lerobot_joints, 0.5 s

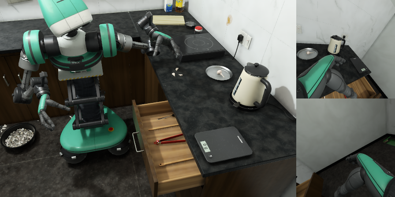R joints 31 26 -21 135 12 -73 96, 556 -76 304, 48 73 -48, 83 -56 -2, 96, tips 15 -12 123, 21 106 124, 4 106 125, -13 107 122, -28 104 102. L joints -11 61 78 140 57 -98 106, 405 467 478, 81 -16 -56, -17 -98 2, 96, tips 15 12 123, 21 -106 124, 4 -106 125, -13 -107 122, -28 -104 102. Torso joints 145. Camera 1357 149 1052, -74 17 -66, 23 97 0
{"right_j1.pos": 31.4, "right_j2.pos": 26.2, "right_j3.pos": -21.1, "right_j4.pos": 134.6, "right_j5.pos": 12.5, "right_j6.pos": -72.8, "right_j7.pos": 96.4, "right_grip.pos": 100, "right_thumb_x.pos": 14.9, "right_thumb_y.pos": -12.0, "right_thumb_z.pos": 123.1, "right_index_x.pos": 21.1, "right_index_y.pos": 105.6, "right_index_z.pos": 124.3, "right_middle_x.pos": 3.9, "right_middle_y.pos": 106.3, "right_middle_z.pos": 125.3, "right_ring_x.pos": -12.6, "right_ring_y.pos": 106.7, "right_ring_z.pos": 121.6, "right_little_x.pos": -28.1, "right_little_y.pos": 104.4, "right_little_z.pos": 102.2, "left_j1.pos": -11.2, "left_j2.pos": 61.4, "left_j3.pos": 77.6, "left_j4.pos": 140.2, "left_j5.pos": 56.6, "left_j6.pos": -97.7, "left_j7.pos": 105.8, "left_grip.pos": 100, "left_thumb_x.pos": 15.0, "left_thumb_y.pos": 11.9, "left_thumb_z.pos": 123.1, "left_index_x.pos": 21.1, "left_index_y.pos": -105.6, "left_index_z.pos": 124.2, "left_middle_x.pos": 4.0, "left_middle_y.pos": -106.2, "left_middle_z.pos": 125.3, "left_ring_x.pos": -12.6, "left_ring_y.pos": -106.9, "left_ring_z.pos": 121.5, "left_little_x.pos": -28.1, "left_little_y.pos": -104.4, "left_little_z.pos": 102.2, "t1.pos": 144.9}

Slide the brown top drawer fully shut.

{"right_j1.pos": 27.5, "right_j2.pos": 18.8, "right_j3.pos": -17.7, "right_j4.pos": 133.3, "right_j5.pos": 10.7, "right_j6.pos": -73.0, "right_j7.pos": 88.9, "right_grip.pos": 100, "right_thumb_x.pos": 14.9, "right_thumb_y.pos": -12.0, "right_thumb_z.pos": 123.1, "right_index_x.pos": 21.1, "right_index_y.pos": 105.6, "right_index_z.pos": 124.3, "right_middle_x.pos": 3.9, "right_middle_y.pos": 106.3, "right_middle_z.pos": 125.3, "right_ring_x.pos": -12.6, "right_ring_y.pos": 106.7, "right_ring_z.pos": 121.6, "right_little_x.pos": -28.1, "right_little_y.pos": 104.4, "right_little_z.pos": 102.2, "left_j1.pos": -0.3, "left_j2.pos": 59.2, "left_j3.pos": 67.1, "left_j4.pos": 140.0, "left_j5.pos": 51.9, "left_j6.pos": -101.4, "left_j7.pos": 102.4, "left_grip.pos": 100, "left_thumb_x.pos": 15.0, "left_thumb_y.pos": 11.9, "left_thumb_z.pos": 123.1, "left_index_x.pos": 21.1, "left_index_y.pos": -105.6, "left_index_z.pos": 124.2, "left_middle_x.pos": 4.0, "left_middle_y.pos": -106.2, "left_middle_z.pos": 125.3, "left_ring_x.pos": -12.6, "left_ring_y.pos": -106.9, "left_ring_z.pos": 121.5, "left_little_x.pos": -28.1, "left_little_y.pos": -104.4, "left_little_z.pos": 102.2, "t1.pos": 165.5}
